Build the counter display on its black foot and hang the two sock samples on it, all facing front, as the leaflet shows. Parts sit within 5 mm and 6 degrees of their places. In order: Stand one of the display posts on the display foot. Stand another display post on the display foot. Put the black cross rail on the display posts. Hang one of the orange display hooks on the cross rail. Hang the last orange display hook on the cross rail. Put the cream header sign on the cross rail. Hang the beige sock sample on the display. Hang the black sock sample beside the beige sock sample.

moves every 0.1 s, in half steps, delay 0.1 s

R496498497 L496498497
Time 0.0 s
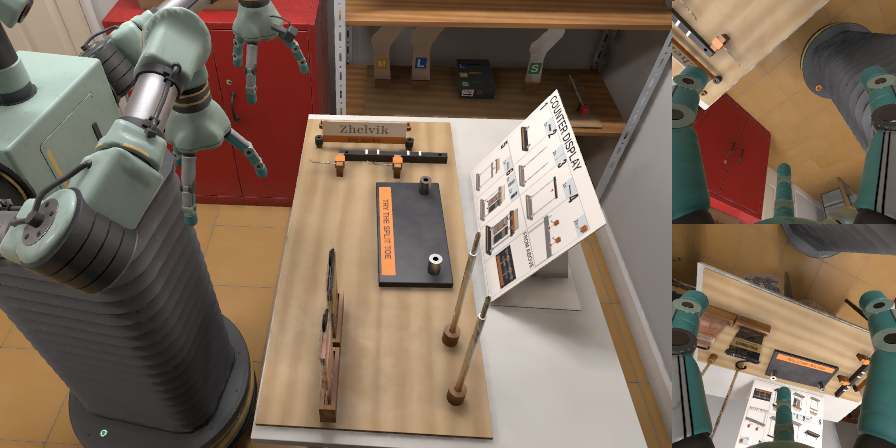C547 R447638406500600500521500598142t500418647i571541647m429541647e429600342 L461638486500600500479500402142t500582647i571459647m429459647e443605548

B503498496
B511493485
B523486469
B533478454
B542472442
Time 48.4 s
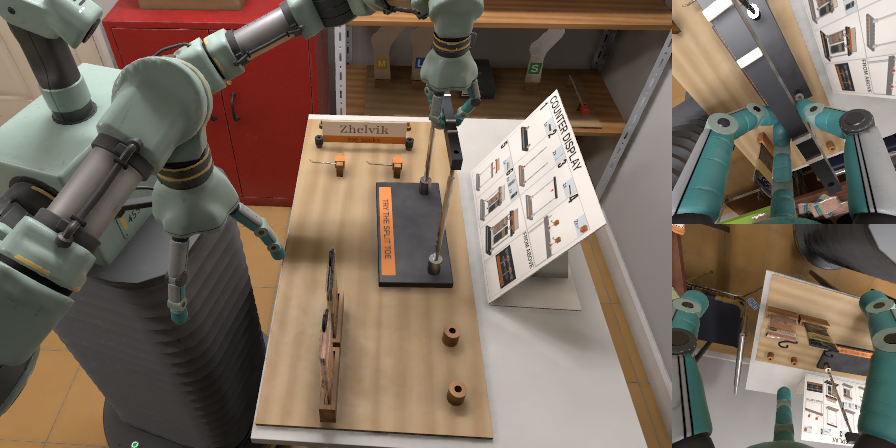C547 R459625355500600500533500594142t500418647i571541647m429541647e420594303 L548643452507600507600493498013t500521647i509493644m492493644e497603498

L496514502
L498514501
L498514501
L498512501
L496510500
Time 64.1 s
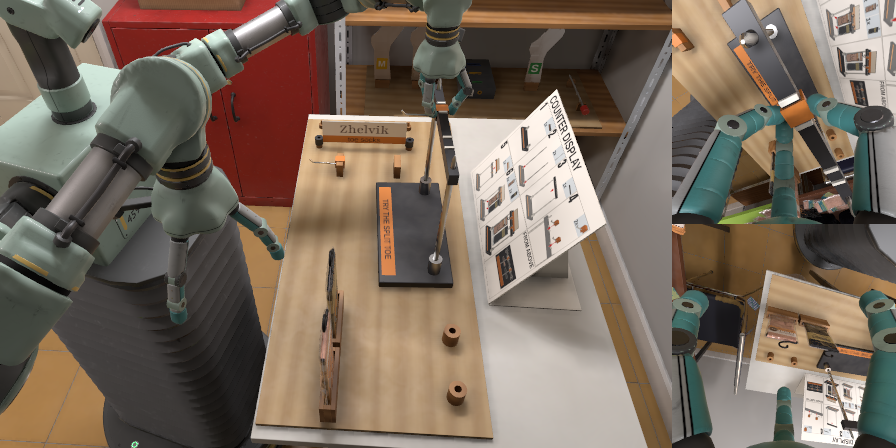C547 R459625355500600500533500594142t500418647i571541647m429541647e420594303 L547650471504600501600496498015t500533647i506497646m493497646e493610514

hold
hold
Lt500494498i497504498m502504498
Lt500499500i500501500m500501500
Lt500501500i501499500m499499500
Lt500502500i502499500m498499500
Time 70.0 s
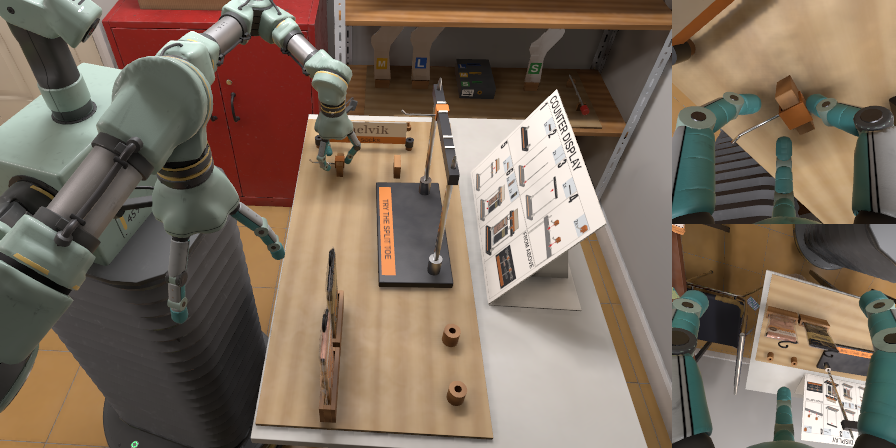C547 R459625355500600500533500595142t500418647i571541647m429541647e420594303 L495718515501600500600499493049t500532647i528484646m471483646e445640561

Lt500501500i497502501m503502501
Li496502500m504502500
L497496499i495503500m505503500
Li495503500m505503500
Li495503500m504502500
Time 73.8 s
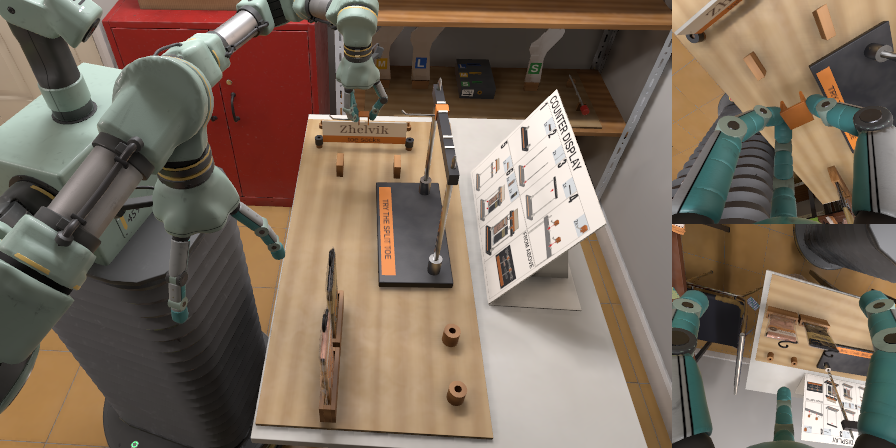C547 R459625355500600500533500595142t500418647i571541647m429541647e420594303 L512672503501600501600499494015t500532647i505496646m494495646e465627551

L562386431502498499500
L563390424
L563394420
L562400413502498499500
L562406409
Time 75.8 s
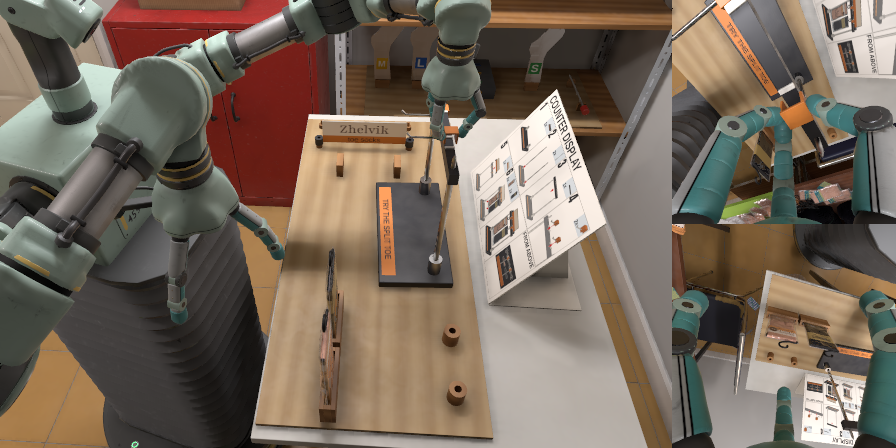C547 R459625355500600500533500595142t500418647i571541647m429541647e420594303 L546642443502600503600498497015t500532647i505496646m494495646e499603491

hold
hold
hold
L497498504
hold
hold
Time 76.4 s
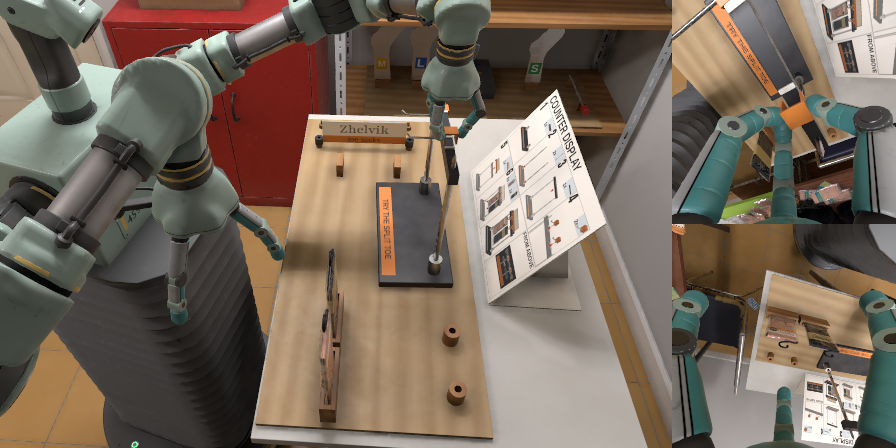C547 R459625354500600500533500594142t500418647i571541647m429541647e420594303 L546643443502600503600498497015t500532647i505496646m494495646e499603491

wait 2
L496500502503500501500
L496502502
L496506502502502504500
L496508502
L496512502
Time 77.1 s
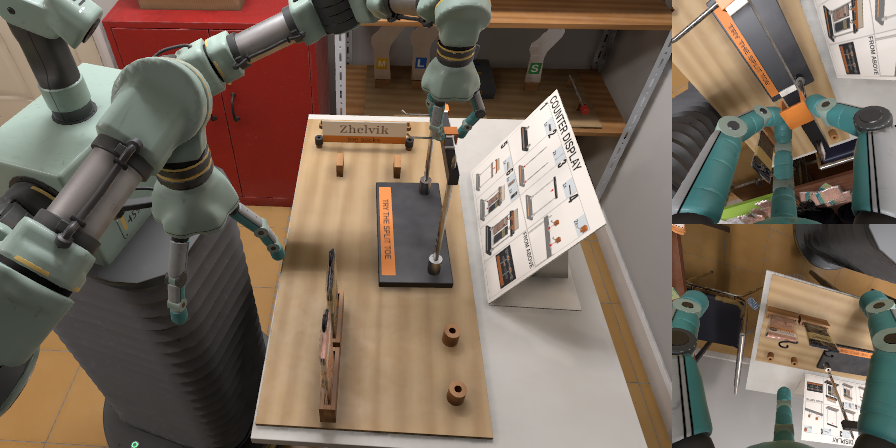C547 R459625354500600500533500594142t500418647i571541647m429541647e420594303 L546643443501600504600499497015t500532647i505496646m494495646e499603491

L496512502
L496512502
L496512502
L498514501
L498514501
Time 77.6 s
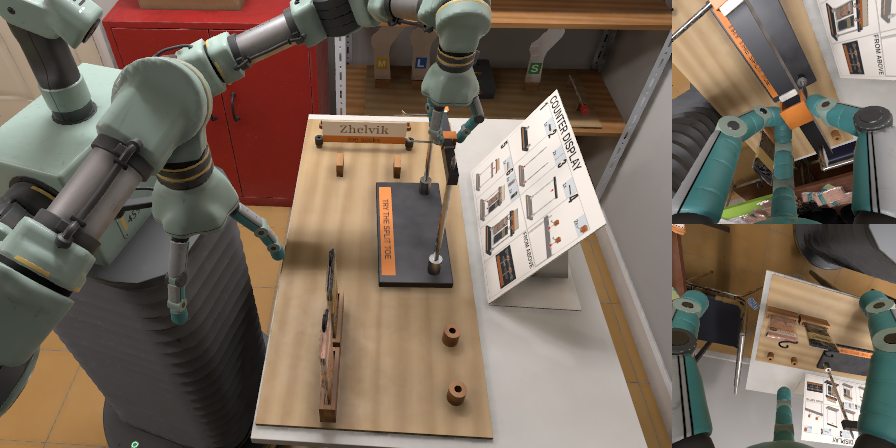C547 R459625354500600500533500595142t500418647i571541647m429541647e420594303 L546646443500600504600500496015t500532647i505496646m494495646e499605491

L498514501
L496512502
L496512502
L496514500
hold
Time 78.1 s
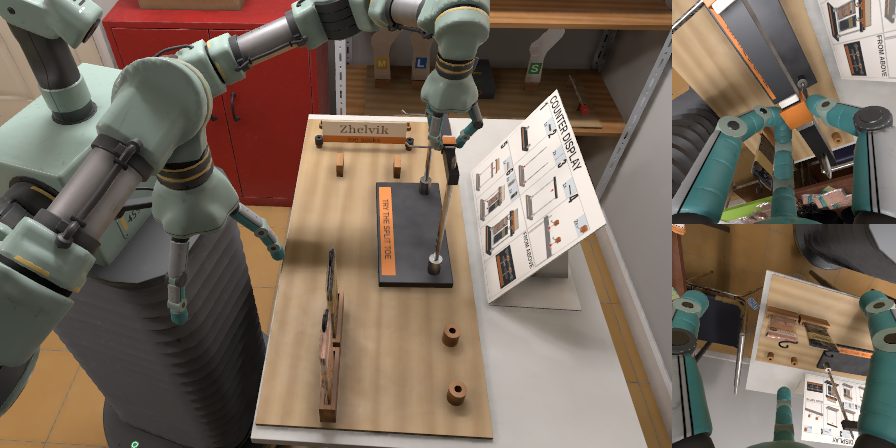C547 R459625354500600500533500594142t500418647i571541647m429541647e420594303 L546649444500600504600500496015t500532647i505496646m494495646e500608492

L497506499
L498498501
hold
hold
hold
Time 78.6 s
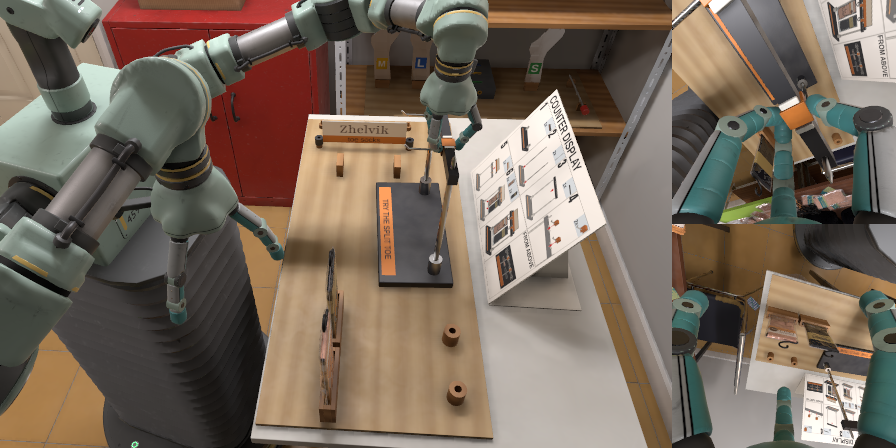C547 R459625354500600500533500594142t500418647i571541647m429541647e420594303 L546650443500600503600500496015t500532647i505496646m494495646e500608492

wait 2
Lt500493498i492506495m508505495
Lt500497499i497502498m503502498
Lt500501500i501500500m499500500
Lt500502500i502499500m498499500
Lt500503500i503498500m497498500
Lt500504500i504498500m497498500
Lt500511500i517491500m484491500
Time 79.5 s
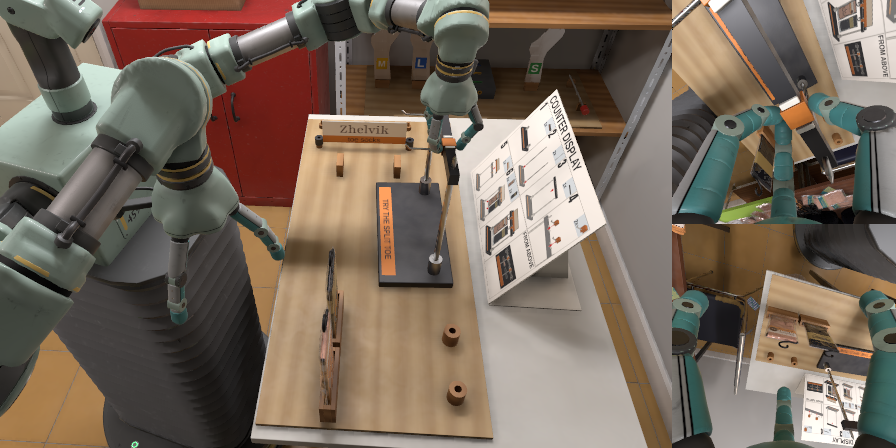C547 R459625354500600500533500595142t500418647i571541647m429541647e420594303 L546650443500600504600500496022t500536647i508494646m491494646e500608492

Li522488501m480489501
Lt500504500
Lt500498500i511494500m489494500
Lt500494500
Lt500493500
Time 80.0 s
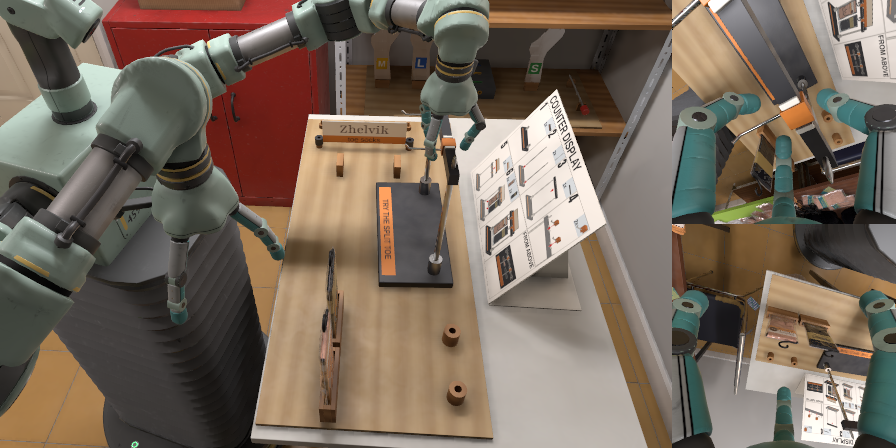C547 R459625354500600500533500595142t500418647i571541647m429541647e420594303 L546650443500600504600500496057t500542647i529482647m471483647e500608492

Lt500494500i501500500m499500500
hold
hold
hold
L496476502t500496500i497502500m503502500
L496454504500496500500t500488500i490506500m510506500
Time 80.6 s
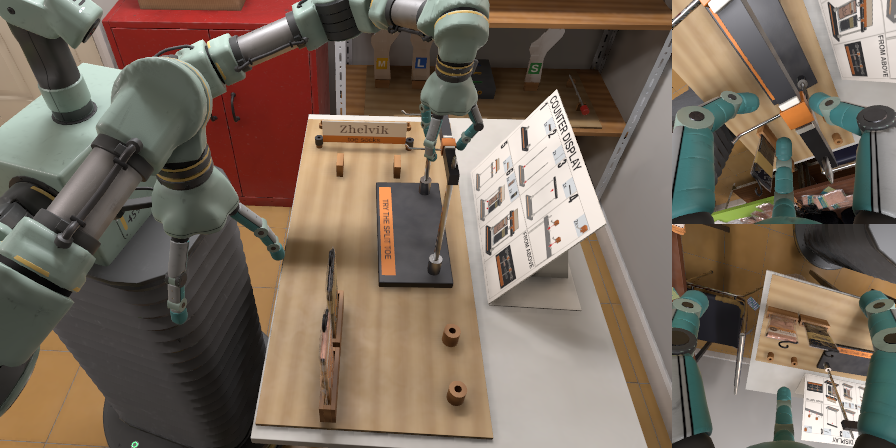C547 R459625354500600500533500594142t500418647i571541647m429541647e420594303 L546650444500600504600500496053t500535647i530483647m470483647e500608492

L489434523500486500500t500497499i496502499m504502499
L478428546500474500500t500493498i492505498m509505498
L469434580499464498500t500490496i488507495m512507495
L460446609499456498500
L454468628500452500500t500499502i500500502m500500502
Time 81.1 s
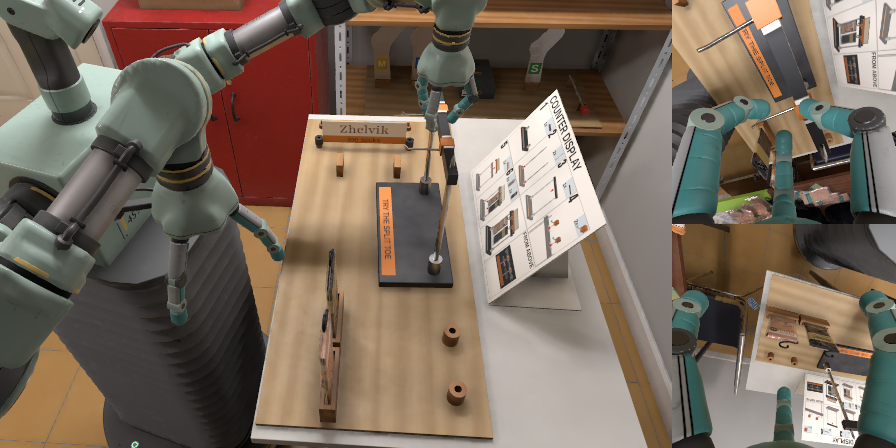C547 R459626354500600500533500595142t500418647i571541647m429541647e420594303 L544638451500600503600500510026t500522644i518490644m483490644e497601496

L451488636498452501500t500504502i504498502m497498502
L451510636498452501500t500500501i499500501m501501501
L453526635500452500500t500501501i502499502m498499502
L453540631500450500500
L454550628500450500500
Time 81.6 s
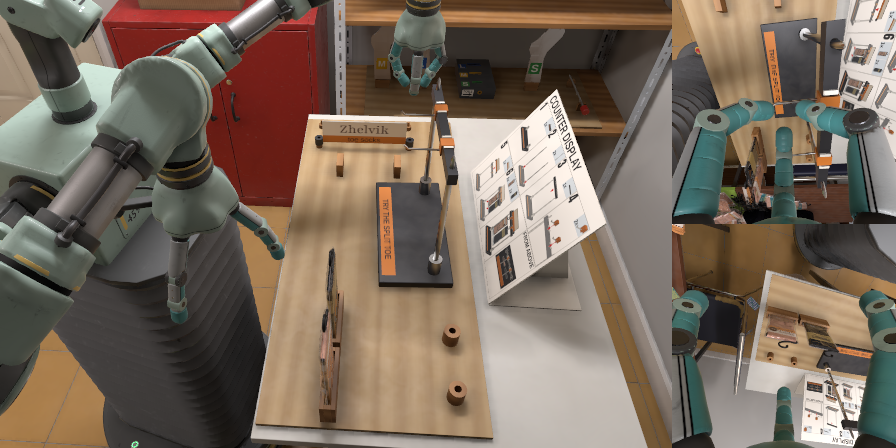C547 R459625355500600500533500595142t500418647i571541647m429541647e420594303 L535638477500600502591499541025t500522646i518490646m483490646e488603519

L454560623500450500500m498499500
L456568618500450500500
L456578614500450500500
L459584610500452500500
L461590606500452500500
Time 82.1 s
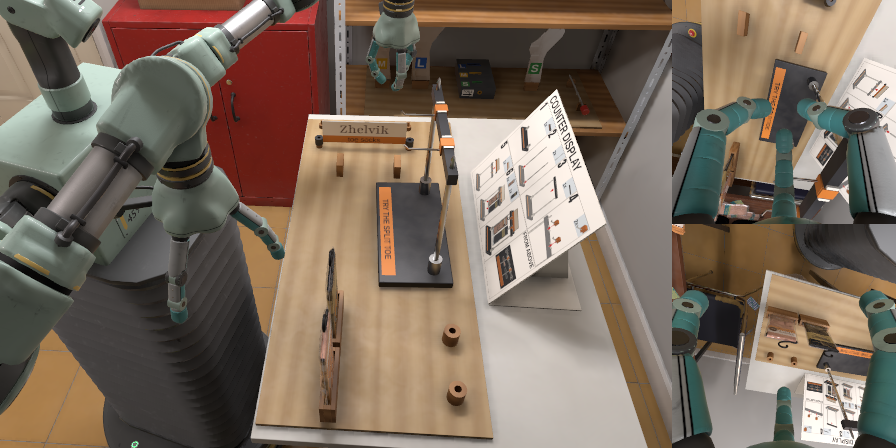C547 R459625355500600500533500595142t500418647i571541647m429541647e420594303 L526653504499600501570500572029t500523647i519489647m480489646e474618543

L461592602500452500500
L463598597499450498500
L464602594499450498500
L466608588499450498500
L468610583499450498500
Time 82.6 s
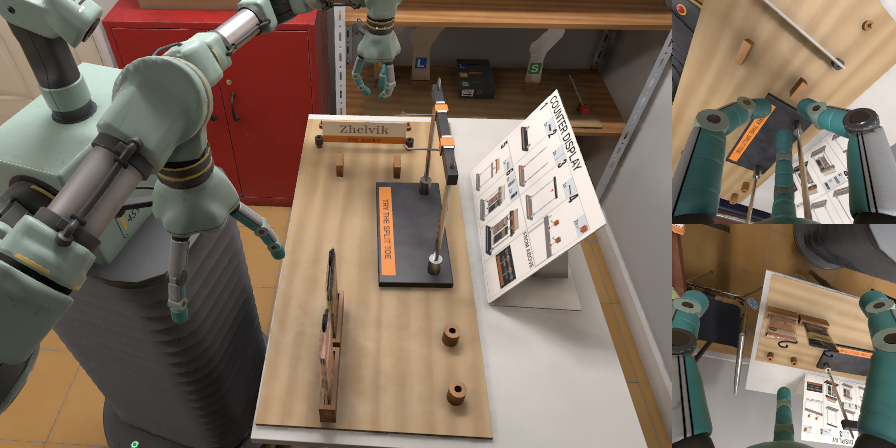C547 R459625355500600500533500595142t500418647i571541647m429541647e420594303 L521671521499600500545500589030t500523647i519489647m480489646e462629553

L469614578499450498500
L472616570499452498500
L477608556500458500500
L483592542502464499500
L489560523
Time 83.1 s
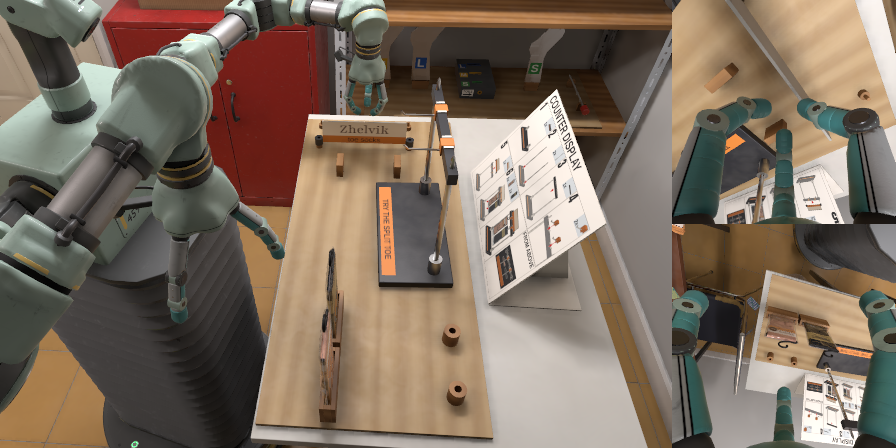C547 R459625355500600500533500595142t500418647i571541647m429541647e420594303 L516694536500600500515500599030t500523647i519489647m480489646e450637560

hold
L496508502499496498500
hold
hold
hold
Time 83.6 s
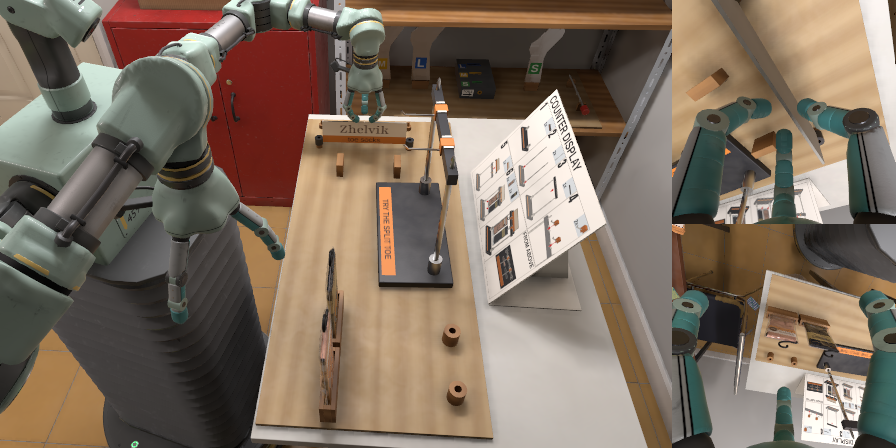C547 R459625355500600500533500594142t500418647i571541647m429541647e420594303 L515700538500600500507500600030t500523647i519489647m480489646e448638560

L497512499
L499526498
L499542498
L501548497
L499550498500498500500
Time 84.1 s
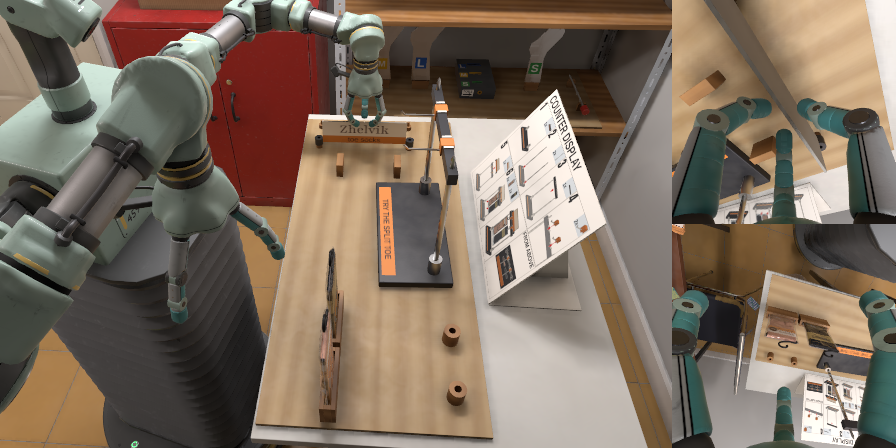C547 R459625355500600500533500594142t500418647i571541647m429541647e420594303 L515704538500600500507500600030t500523647i519489647m480489646e448638560

L497548499
L497534499
hold
hold
Lt500496500i496502500m503502500
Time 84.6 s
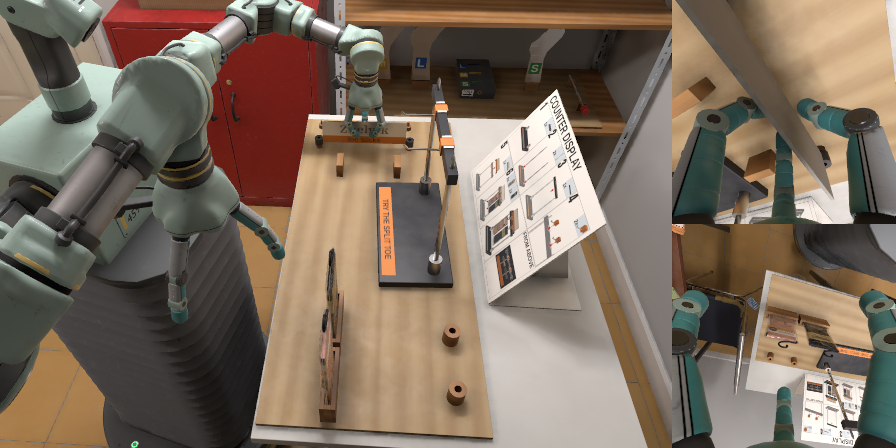C547 R459625355500600500533500595142t500418647i571541647m429541647e420594303 L515712538500600500506500600030t500523647i519489647m480489646e450639560

Lt500495500i495503500m504502500
Lt500495500
Lt500495500i495503500m504502500
Lt500495500i495503500m504502500
Lt500495500i495503500m504502500
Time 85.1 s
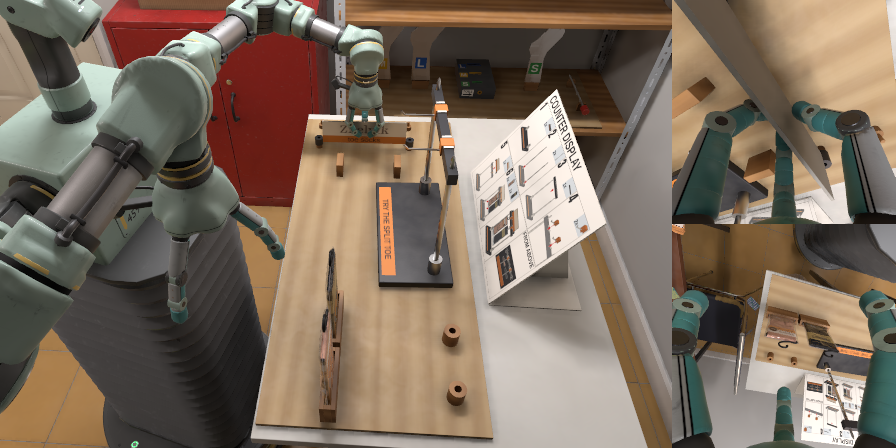C547 R459625355500600500533500595142t500418647i571541647m429541647e420594303 L515712538500600500506500600018t500517647i514492647m484491647e450639560

Lt500495500i495503499m504502500
Lt500495500i494503499m504502500
Lt500495500i495503500m504503500
Lt500500499i500501500m504503500
Lt500501499m505503500
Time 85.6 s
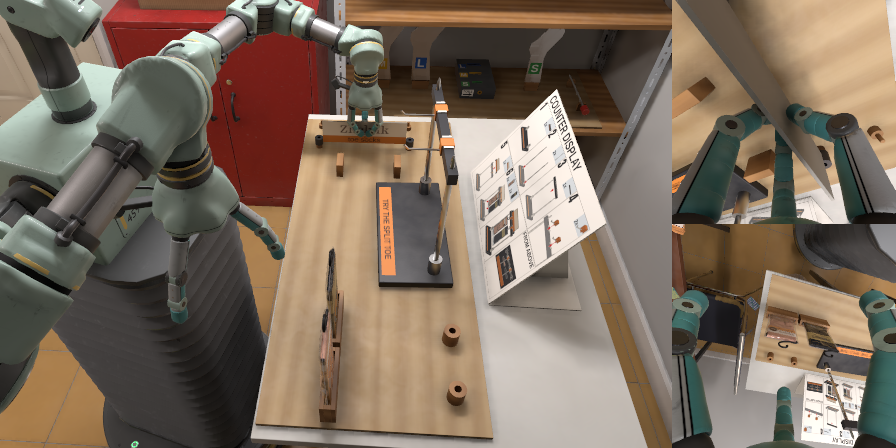C547 R459625355500600500533500594142t500418647i571541647m429541647e420594303 L515712538500600500506500600006t500511648i508494648m489494647e450639560

Lm505503499
Lm505504499
Lt500496498i495503497m504503497
Lt500492497i491506495m507505495
Lt500490495i487507492m510507492
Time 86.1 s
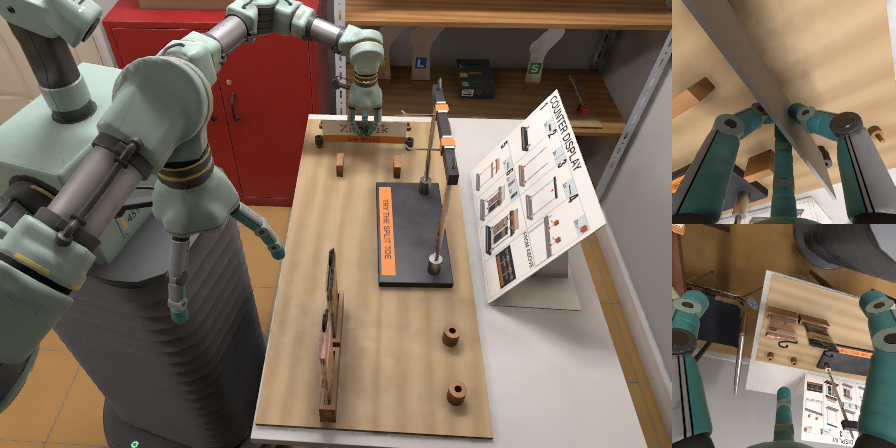C547 R459625355500600500533500595142t500418647i571541647m429541647e420594303 L515712538500600500506500600004t500513647i508495646m494496647e450639560

Li489507493
Lm509506494
Li490506494
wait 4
L498494496
hold
hold
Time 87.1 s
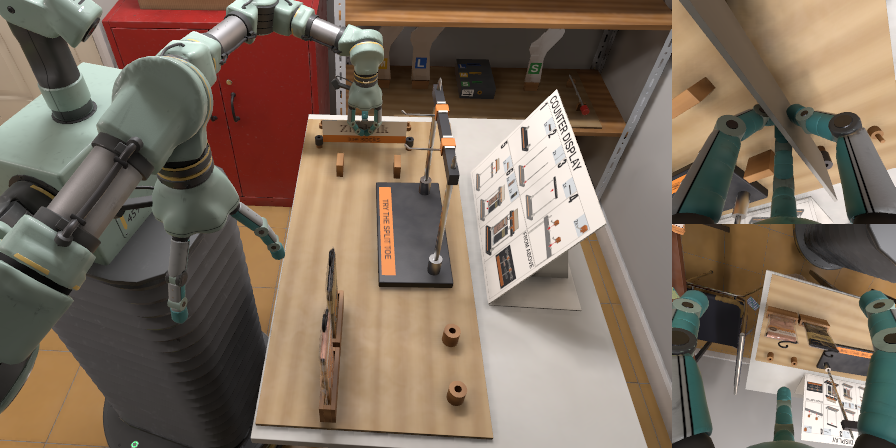C547 R459625355500600500533500594142t500418647i571541647m429541647e420594303 L515712538500600500506500600001t500512646i506496646m494496646e450639560

hold
hold
L497472499500502500500
L499446498500504500500
L511412495500514500500
L521390489500526500500
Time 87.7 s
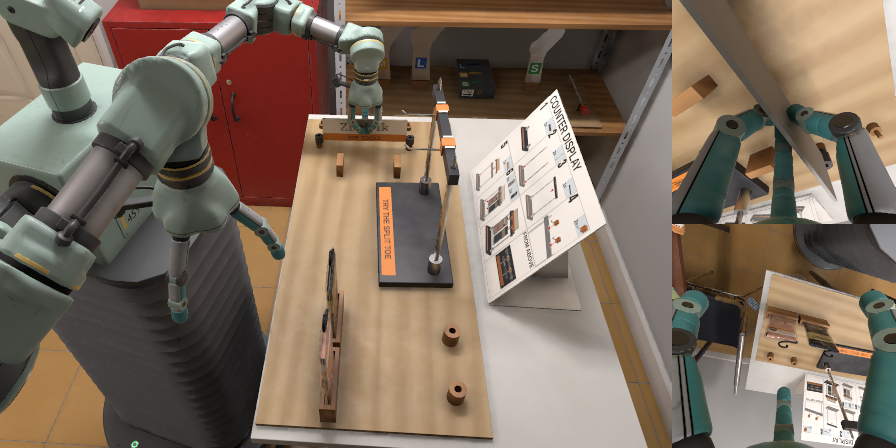C547 R459625355500600500533500594142t500418647i571541647m429541647e420594303 L516710538500600500507500600001t500511646i506496646m494496646e449638560

L540376482500536500500
L551372477502540499500
L561370470503542501500
L563372464503544501500e580458454
L564372459503544501500e581446448
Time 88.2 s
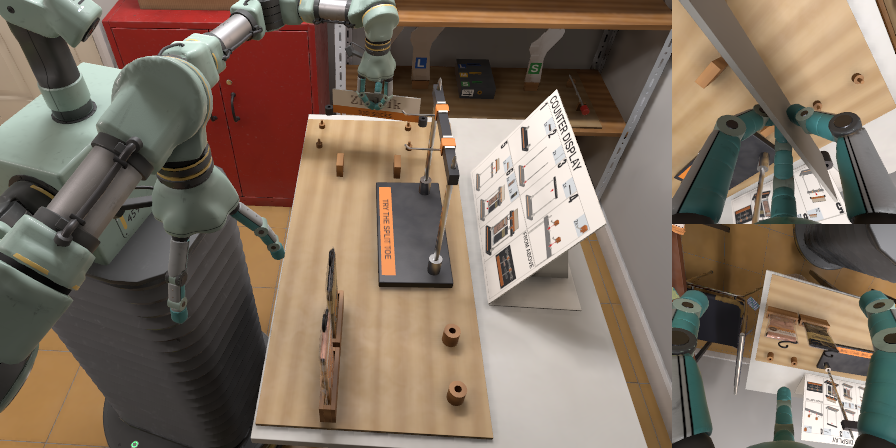C547 R459625355500600500533500594142t500418647i571541647m429541647e420594303 L524685534500600500531500595001t500511646i506496646m494496646e459634555

L564374453502544499500e579434443
L562376449502544499500
L561378443502544499500
L560380437502544499500
L558380433502544499500
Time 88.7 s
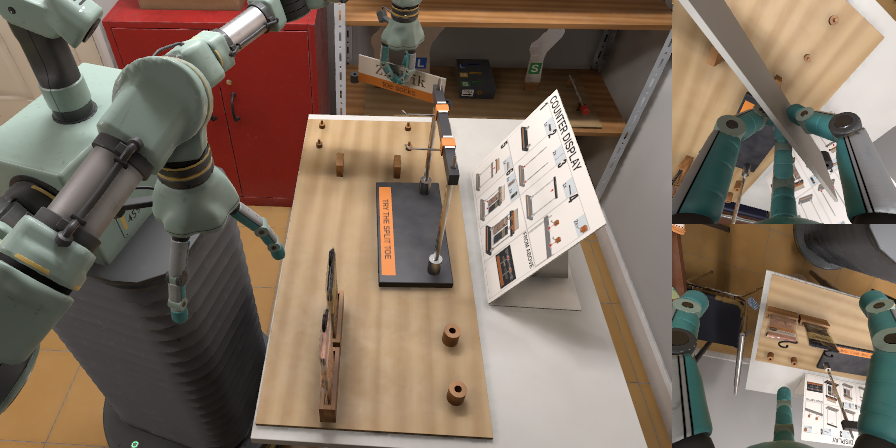C547 R459625355500600500533500595142t500418647i571541647m429541647e420594303 L536664526500600501555499583001t500511646i506496646m494496646e471623546

L556384428502544499500
L552386420502544499500
L548390413502544499500
L545392406502544499500
L540398400501544497500
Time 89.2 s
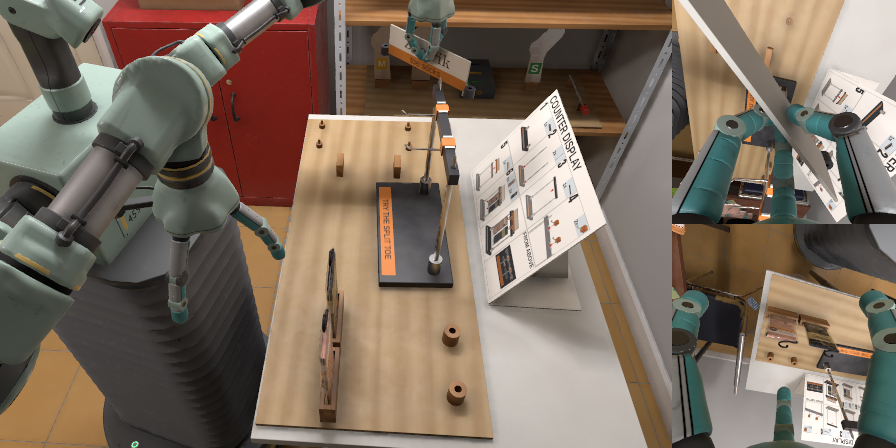C547 R459625355500600500533500594142t500418647i571541647m429541647e420594303 L549640510500600502579499561001t500511646i506496646m494496646e485603523

L532402395501544497500
L523412386501544497500
L517420377501544497500
L506434369502544499500
L498446365502542499500
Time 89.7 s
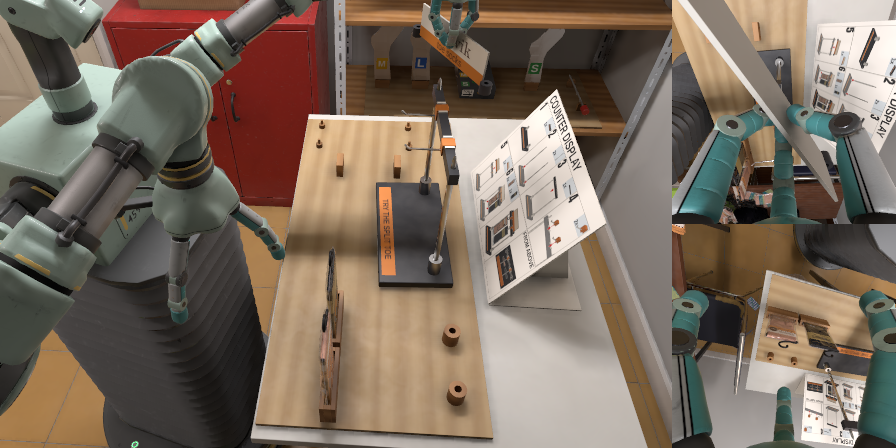C547 R459625355500600500533500594142t500418647i571541647m429541647e420594303 L555623491502600502593498538001t500511646i506496646m494496646e490592502

L482470361502542499500
L471494365499542498500
L464524382499540498500
L463546407499536498500
L471558443499526498500
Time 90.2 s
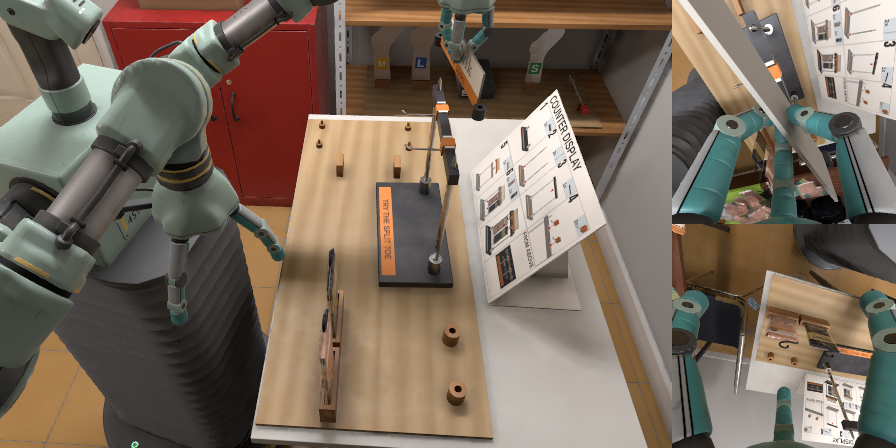C547 R459625354500600500533500595142t500418647i571541647m429541647e420594303 L552619462503600502600497507001t500511646i506496646m494496646e491589490

L480558470497518499500e523548533
L490542489e518538522
L494524496498504501500
hold
hold
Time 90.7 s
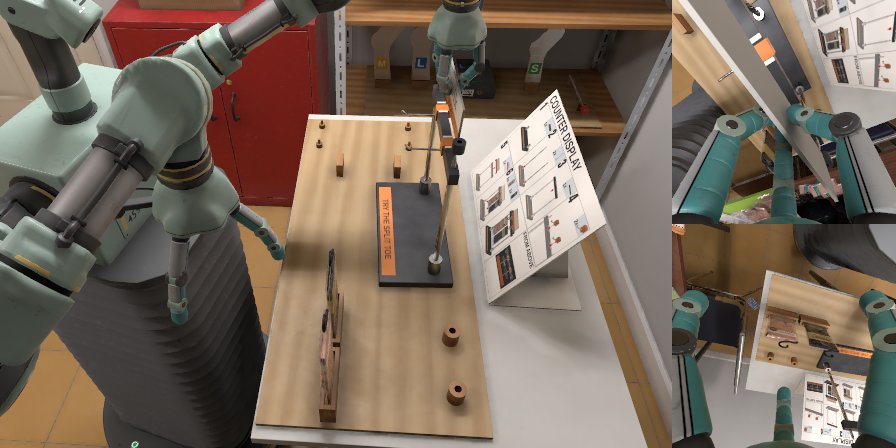C547 R459625355500600500533500594142t500418647i571541647m429541647e420594303 L549628457503600501600497497001t500511646i506496646m494496646e494595495

hold
hold
hold
L496498502
L496500502
hold
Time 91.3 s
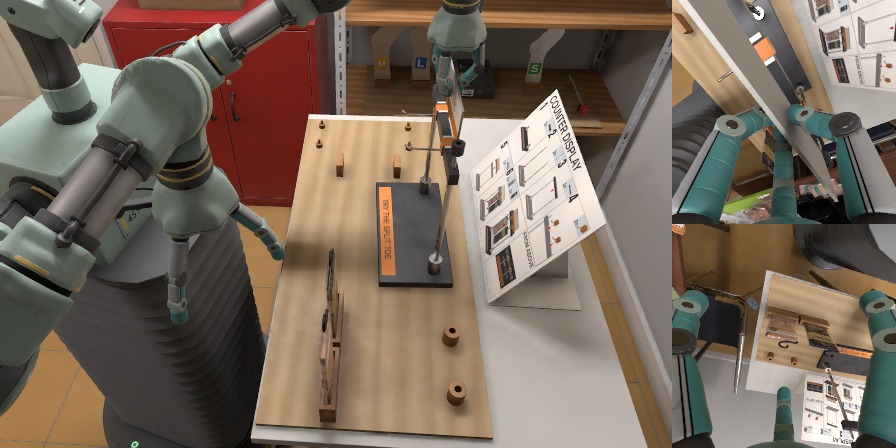C547 R459625355500600500533500594142t500418647i571541647m429541647e420594303 L549629457503600501600497497001t500511646i506496646m494496646e494595495

L496498502
L496498502
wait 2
L496500502
L496502502501502497500
L496506502
L496510502
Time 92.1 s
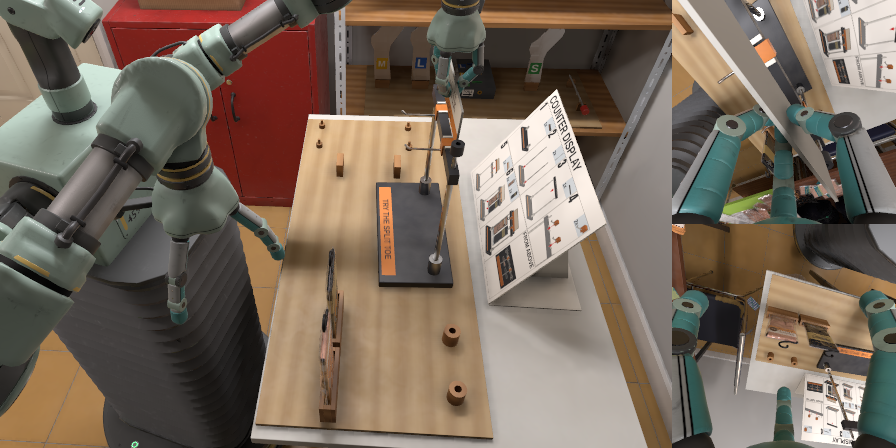C547 R459625354500600500533500594142t500418647i571541647m429541647e420594303 L549630457504600501600496496001t500511646i506496646m494496646e494596496

L496512500
L496512500
L496512500
L496512502
L496514502
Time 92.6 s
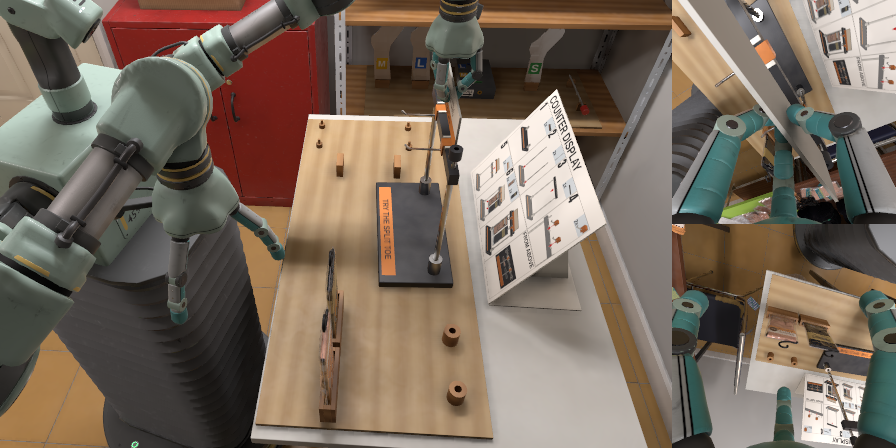C547 R459625355500600500533500595142t500418647i571541647m429541647e420594303 L549632457504600501600496496001t500511646i506496646m494496646e494597498

L496514502
L496514500
L497512499
L497512499
L497512499
